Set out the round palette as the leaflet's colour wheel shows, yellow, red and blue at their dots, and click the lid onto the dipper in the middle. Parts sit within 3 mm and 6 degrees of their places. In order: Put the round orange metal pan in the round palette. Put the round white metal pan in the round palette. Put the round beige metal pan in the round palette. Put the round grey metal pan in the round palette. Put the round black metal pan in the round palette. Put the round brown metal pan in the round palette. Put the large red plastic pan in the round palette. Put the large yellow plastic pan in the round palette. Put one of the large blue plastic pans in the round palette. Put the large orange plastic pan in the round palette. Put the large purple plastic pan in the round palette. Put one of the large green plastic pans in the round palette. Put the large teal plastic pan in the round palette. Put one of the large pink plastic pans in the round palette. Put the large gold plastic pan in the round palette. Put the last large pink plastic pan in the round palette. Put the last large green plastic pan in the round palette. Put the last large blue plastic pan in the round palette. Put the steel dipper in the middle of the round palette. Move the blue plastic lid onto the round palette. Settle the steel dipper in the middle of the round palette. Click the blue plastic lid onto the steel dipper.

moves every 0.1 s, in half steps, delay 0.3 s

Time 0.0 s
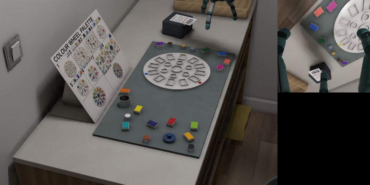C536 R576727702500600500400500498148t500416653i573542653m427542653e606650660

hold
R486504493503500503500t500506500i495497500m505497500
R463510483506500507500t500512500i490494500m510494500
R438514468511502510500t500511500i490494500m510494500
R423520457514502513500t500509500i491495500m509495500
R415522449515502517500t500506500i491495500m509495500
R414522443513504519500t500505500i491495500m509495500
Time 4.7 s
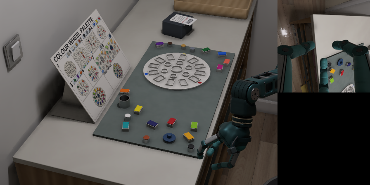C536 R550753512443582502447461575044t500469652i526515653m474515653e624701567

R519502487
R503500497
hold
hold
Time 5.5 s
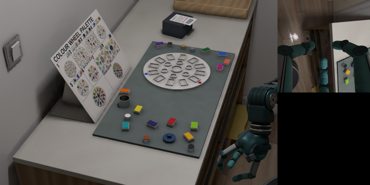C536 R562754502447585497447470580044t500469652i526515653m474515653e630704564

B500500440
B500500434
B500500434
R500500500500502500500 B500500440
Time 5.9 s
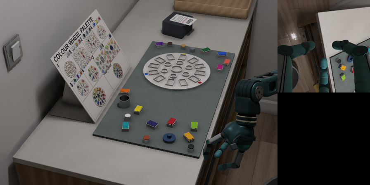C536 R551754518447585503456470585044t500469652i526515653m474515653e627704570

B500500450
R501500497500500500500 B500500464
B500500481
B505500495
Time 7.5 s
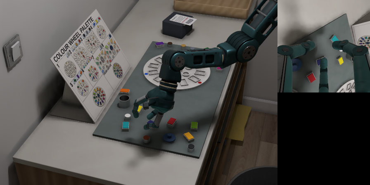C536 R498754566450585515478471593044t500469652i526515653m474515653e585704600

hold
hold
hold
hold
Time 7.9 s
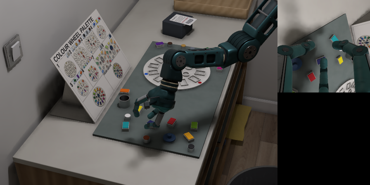C536 R499753566449585515478470593044t500469652i526515653m474515653e584704600

hold
hold
R497512495498500497500t500501500i499500500m501500500
R490524490494498492500
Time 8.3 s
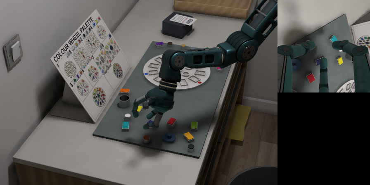C536 R498754566450585515478470593044t500469652i526515653m474515653e584704600

R487532487492500488500
R485532486491502487500
R491528487494502487500
R493518490496502491500
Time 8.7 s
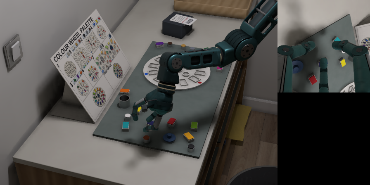C536 R498757564453587513477474594043t500470652i526515653m474515653e582702600

R497510495
hold
hold
hold
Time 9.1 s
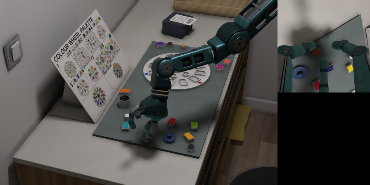C536 R496763562461591510477479595042t500470652i525515653m475515653e575694598

R503510505
R508522509
R510526510
R506524508498500501500
R503522505
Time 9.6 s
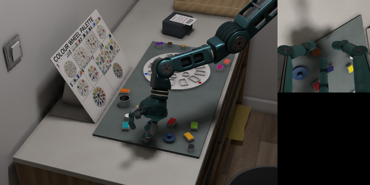C536 R496764562460591510476479595042t500470652i525515653m475515653e574694598

R501520502
R500514500
R500510500
hold
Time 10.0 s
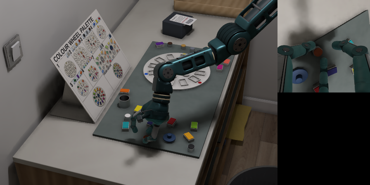C536 R498769564460591510477480595042t500470652i525515653m475515653e575695599

hold
R500500500
hold
hold
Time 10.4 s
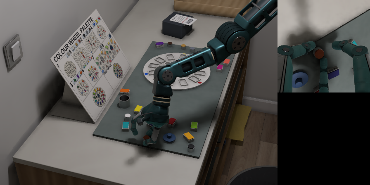C536 R497772564460591510477480595042t500470652i525515653m475515653e574694599

Rt500502500i497498500m503498500
R501500497t500508500i492496500m505497500
Rt500511500i495497500
R500500500t500504500i495497500m505497500
Rt500504500i496498500m505497500
Rt500501500i497498499m503498499
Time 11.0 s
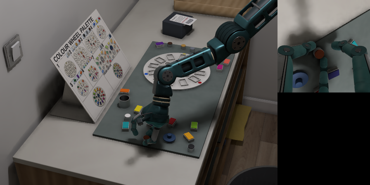C536 R497772564460591510477480595037t500473652i523513653m477513653e574694598

Rt500505498i494496497m506497497
Rt500508497i491495495m510494495
Rt500509496i491495495m510494495
R501496502t500509496m510494495
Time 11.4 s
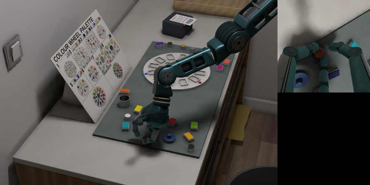C536 R497772563460591510477480595026t500479653i517510653m481511653e574694598

R501484502i497498499
R502474506t500508497
R509470523498498501500
R518474544497496507500
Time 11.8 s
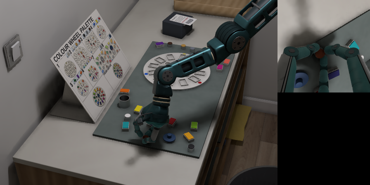C536 R497771564460591509477480595017t500480652i509505647m482511652e574694599

R528478566498496508500
R538480583500496507500
R543484592501500509500
R542486593501502509500
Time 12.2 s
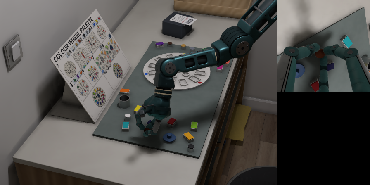C536 R499766568458590508475481595016t500480652i507504648m482511652e581703603

R542488593502506506500
R543490594503508505500
R541492595505510504500
R541494596505512504500
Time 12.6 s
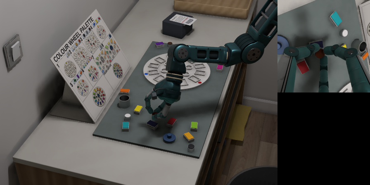C536 R508761587452587507476479595016t500480652i507504648m482511652e595715614

R542496593504514502500
R542498593504516502500
R542498593502518503500
R542502593503520501500
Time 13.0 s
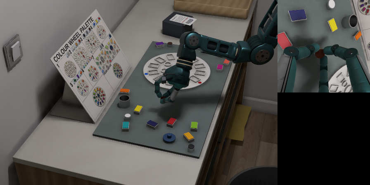C536 R515759605450586511482477596016t500480652i507504648m482511652e607721622

R542504593503522501500
R542506593503522501500
R542508593503524501500
R540510591502526499500
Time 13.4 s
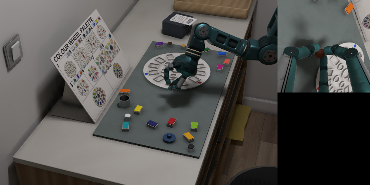C536 R526759628450585520496475597016t500480652i507504648m482511652e617724626

R539512589502526499500
R537512586502524499500
R532512575502522499500
R527512557502518499500
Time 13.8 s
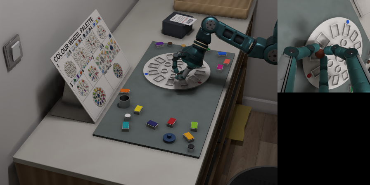C536 R535761649455584529513474596016t500480652i507504648m482511652e624725628

R515508529502510499500
hold
R500500500
hold
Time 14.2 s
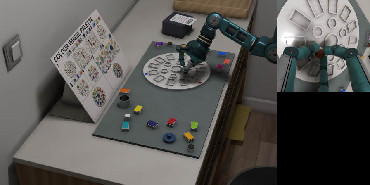C536 R542763665460584536528474592016t500480652i507504648m482511652e626725629

hold
R497504499
R494510499501500502500
R496514501
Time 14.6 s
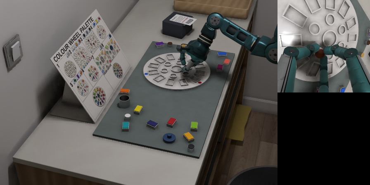C536 R543764667461584537530473592016t500480652i507504648m482511652e626725629

R500516500
R502514499
R502512499
R501508497
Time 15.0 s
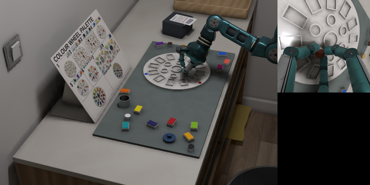C536 R542766667460584538530473592016t500480652i507504648m482511652e626725629

R502504496497500499500
R502502499494500495500
R498502501489500488500
R495504503485500486500
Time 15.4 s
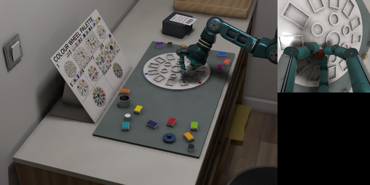C536 R542768666460584537530473592016t500481652i507504648m481511652e627725629

R493506505487500487500
R497506502492500491500
hold
hold
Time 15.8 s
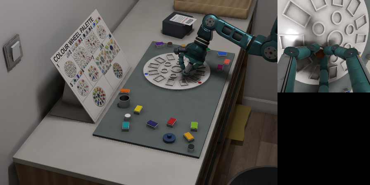C536 R542769667467590530528479594016t500481652i507504648m481511652e623724632

R500502500t500506497m508496497
Rt500502499m503499499
Rt500499500m499500500
Rt500499500i501501500m499501500
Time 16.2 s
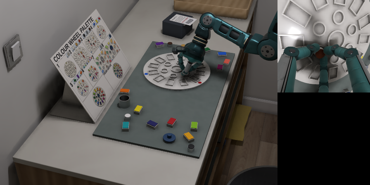C536 R542769667470591528527480594016t500481652i507504648m481511652e620724633

R500500500t500499500i502501500m498501500
R499496498t500498499i503502500m497502500
R494480495t500495500i508505502m494503501
R487466487498502504500t500492500i513507503m492504500
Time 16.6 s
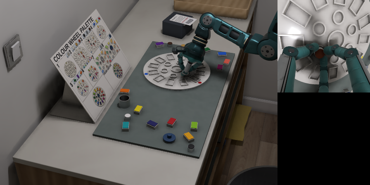C536 R542769667470591528527480594018t500479652i508504648m481511652e620724633

R469472465492506506500i513507504m495503501
R451488442488510508500t500497500i510506503m499501500
R439496428486512507500
R434498424482514510500i503502501
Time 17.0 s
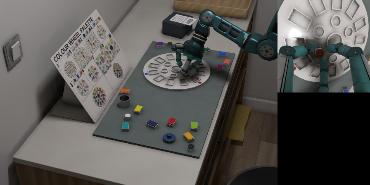C536 R540765664469591527529482594034t500473652i517510650m474515652e619724634

R434498424480514509500
R435498423477516509500
R435496423476518507500
R436498425475518505500
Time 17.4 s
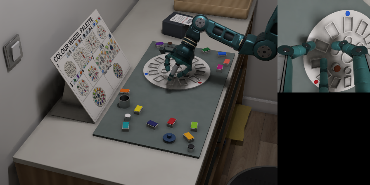C536 R526764649466592520539495592042t500471652i524514652m474515652e615723632

R435498426475518505500
R435498426472520505500
R436498428471522503500
R439498428471522500500
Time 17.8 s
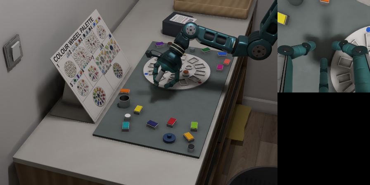C536 R514763634464593509549510587042t500471652i525514652m474515652e607721630

R440498430473522499500
R441498431472522498500
R444498436473522496500
R448498441476522497500
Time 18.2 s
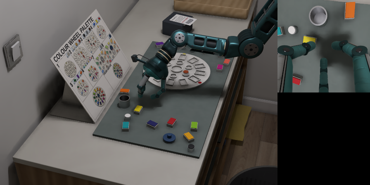C536 R498763615464593494564529572042t500471652i525514652m474515652e598717627

R456498450479520497500
R467498462483516497500
R482500481492508498500
hold
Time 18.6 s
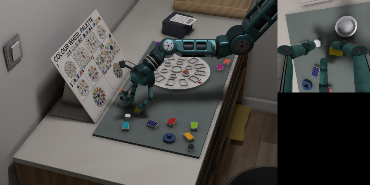C536 R487763601465592482575539554042t500471652i525514652m474515652e587711623

hold
hold
hold
hold
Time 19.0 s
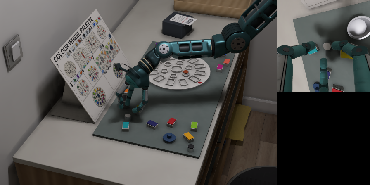C536 R483763597465591479578541547042t500471652i525514652m474515652e582707621

R495504496
R490508492
R489512491
R490516490
R492520491
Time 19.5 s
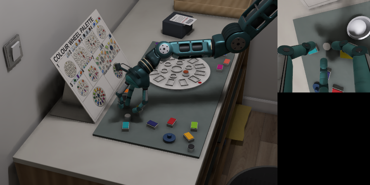C536 R483763597465591479578541547042t500471652i525514652m474515652e582707621

R493522493
R496524498
R497520499500502500500
R501516502
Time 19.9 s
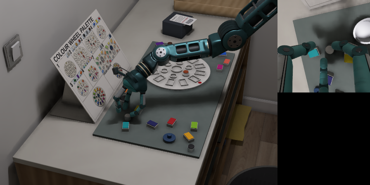C536 R481766595465591479578541547042t500471652i525514652m474515652e578703620

R500510500
R501506502
hold
hold
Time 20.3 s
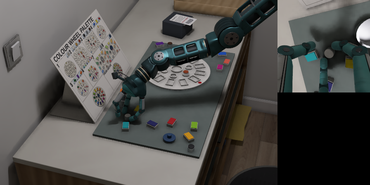C536 R480771594465591479579541547042t500471652i525514652m474515652e575701619

hold
R501500497t500505500i496498500m504497500
Rt500510500i492495500m509495500
Rt500502499i496498499m503498499
R499500503t500501500i499500500m501500500
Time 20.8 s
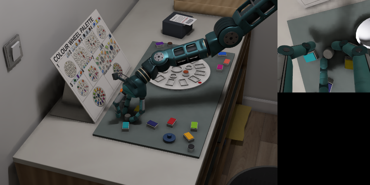C536 R480772594465591479579541547042t500471652i525514652m474515652e575700619

Rt500503500i497498500m503498500
Rt500503500i497498499m503498499
Rt500505498i493496497m508496497
Rt500502500i501500500m499500500
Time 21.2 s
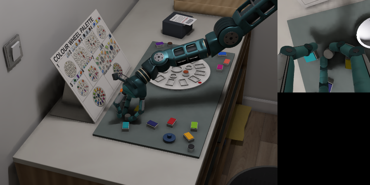C536 R480772594465591479579541547031t500476652i520512652m479512652e575700619

Rt500501500i497498499m503498499
R499498498t500503499i493496497m507496497
R499488498t500506497i489494495m511493495
R502476503
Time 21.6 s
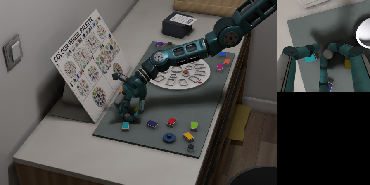C536 R480772594465591479579541547026t500481651i519511652m481511652e575700619

R513468523499498506500
R525462544500498510500t500501500
R540464562500498510500
R549468578501500509500
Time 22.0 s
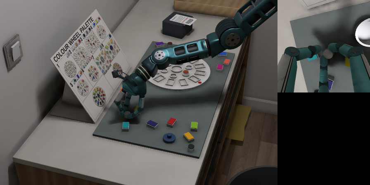C536 R480768595465591479578541547020t500486649i517510651m482510651e576702619

R552474583503502508500
R550478584503504505500
R550482584504506502500
R550484584504508499500
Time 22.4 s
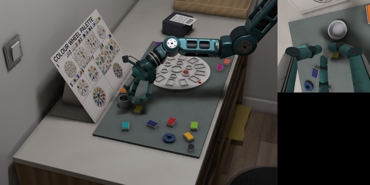C536 R488761607459589479575546547020t500487649i517510651m482510651e591713625

R551488586505510497500
R551490586504512495500
R551494586504514495500
R550498587503516493500
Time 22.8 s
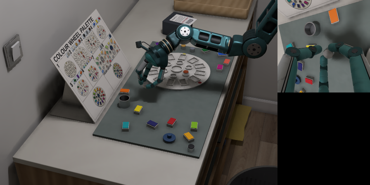C536 R500756628456588484576547545020t500487649i517510651m482510651e603719630

R551502586502516492500
R551504586502518492500
R551508586502520489500
R550510584499520488500
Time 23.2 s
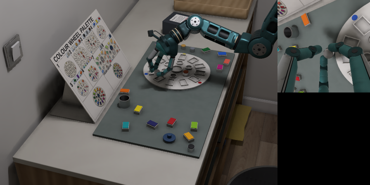C536 R510755645457590490582543538020t500487649i517510651m482510651e610721634

R550514584499522488500
R549518585499524488500
R549520583497524488500
R547522579495524489500
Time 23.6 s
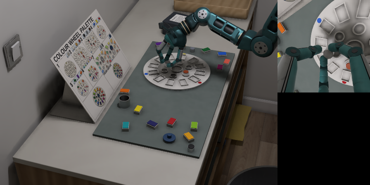C536 R523757666463593496590536524020t500487649i517510651m482510651e614722637

R539522568496520491500
R529518550497516492500
R518510526
R506504508
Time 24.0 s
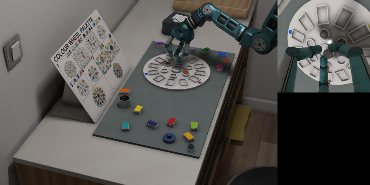C536 R533761682470595499595530509020t500487649i517510651m482510651e616722641

hold
R499500498500500500500
hold
hold
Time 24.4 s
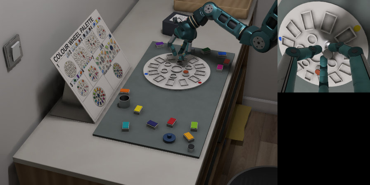C536 R537764689473596500596527501020t500487649i517510651m482510651e616721643

R497504499
R496510501502502499500
R496514501
R498514501
R500514500
